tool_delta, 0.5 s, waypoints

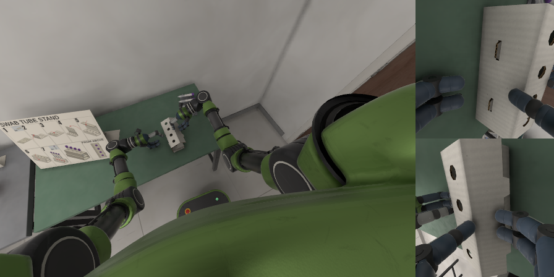R -180 737 439, -49 84 -24, 75 55 36, 24, tips 0 -20 144, 12 21 146, -12 21 146. L -281 792 390, 71 61 34, 55 -79 27, 47, tips 0 35 132, 12 -29 131, -12 -30 131. Base. Camera 831, 0 89 45, 100 0 0

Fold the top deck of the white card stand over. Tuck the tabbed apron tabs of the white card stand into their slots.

R500501497500500500506t500496501i500502501m500501501 L500499498500500500493t500495498i500501500m500501500 B500500500
